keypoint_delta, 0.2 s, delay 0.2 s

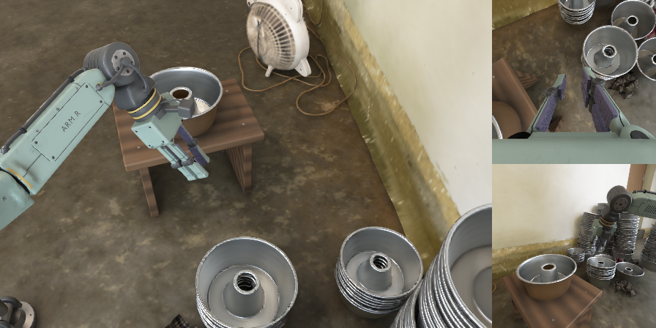R -93 631 587, 52 85 -10, -26 5 -96, 28. Camera 960, 0 73 68, 100 0 0

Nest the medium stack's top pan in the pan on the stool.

R558532434462522466461504468
